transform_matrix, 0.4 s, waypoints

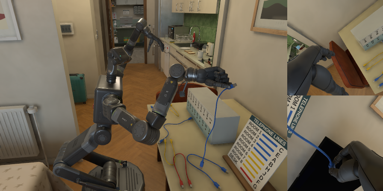R 561 -530 1270, 46 -88 -6, 89 46 0, 0, tips 15 37 124, 16 57 125, 7 45 63, -10 43 56, -22 41 51. L 399 297 1266, 0 0 -100, -100 0 0, 96, tips 15 12 123, 21 -106 124, 4 -106 125, -13 -107 122, -28 -104 102. Base. Camera 136 -1223 1557, 10 91 -40, 99 -11 -2
right matrix: -0.026 0.886 0.464 0.561 0.055 0.465 -0.884 -0.530 -0.998 0.003 -0.061 1.270; gripper: 0.000; thumb: 0.015 0.037 0.124; index: 0.016 0.057 0.125; middle: 0.007 0.045 0.063; ring: -0.010 0.043 0.056; little: -0.022 0.041 0.051
left matrix: 0.000 -1.000 -0.002 0.399 -1.000 0.000 0.000 0.297 0.000 0.002 -1.000 1.266; gripper: 0.096; thumb: 0.015 0.012 0.123; index: 0.021 -0.106 0.124; middle: 0.004 -0.106 0.125; ring: -0.013 -0.107 0.122; little: -0.028 -0.104 0.102
base: 0.000 0.000 0.000

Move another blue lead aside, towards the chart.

right matrix: -0.013 0.967 0.254 0.578 0.054 0.254 -0.966 -0.611 -0.998 0.001 -0.056 1.268; thumb: 0.019 0.066 0.111; index: 0.022 0.029 0.111; middle: 0.007 0.045 0.062; little: -0.021 0.041 0.052
